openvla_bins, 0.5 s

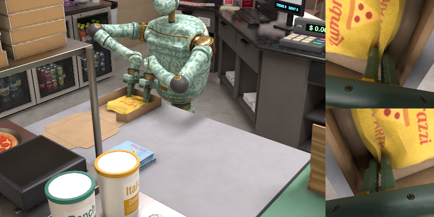R -190 -79 2325, -16 96 23, -63 8 -77, 6. L -94 -47 2253, -15 96 23, 62 -9 78, 6. Base. Camera 1810, -1 -90 -43

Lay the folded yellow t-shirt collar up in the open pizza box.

127 128 128 127 127 129 50 127 129 127 126 127 130 31 128 128 128
